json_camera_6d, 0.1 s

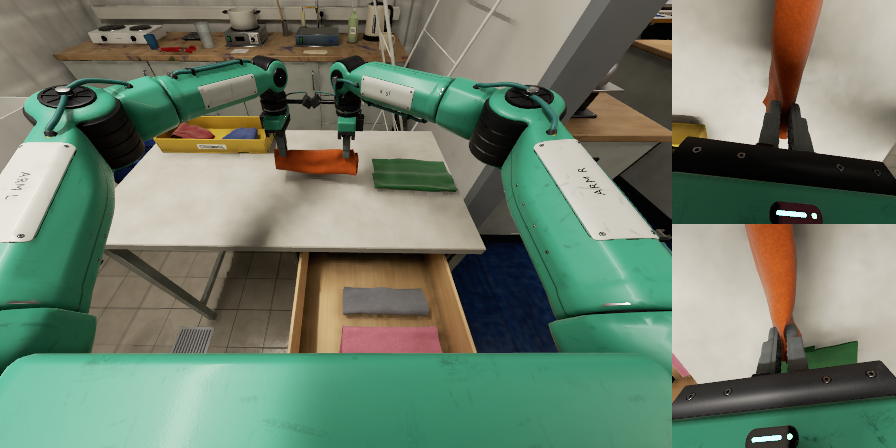R 32 -222 698, 1 65 76, 8 -76 65, 8. L -166 -232 710, 0 66 75, -7 75 -66, 10. Base. Head 0 52. Camera 1384, 0 -62 -79
{"right": {"position": [0.032, -0.222, 0.698], "rotation": [-0.997, -0.054, 0.056, 0.078, -0.756, 0.649], "gripper": 0.008}, "left": {"position": [-0.166, -0.232, 0.710], "rotation": [0.997, 0.055, -0.048, -0.073, 0.752, -0.655], "gripper": 0.010}, "base": [0.000, 0.000, 0.000], "head": [-0.001, 0.901]}

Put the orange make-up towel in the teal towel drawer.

{"right": {"position": [0.045, -0.206, 0.680], "rotation": [-0.998, -0.043, 0.050, 0.065, -0.739, 0.671], "gripper": 0.005}, "left": {"position": [-0.154, -0.214, 0.690], "rotation": [0.998, 0.047, -0.045, -0.065, 0.733, -0.677], "gripper": 0.005}, "base": [0.000, 0.000, 0.000], "head": [0.000, 0.901]}
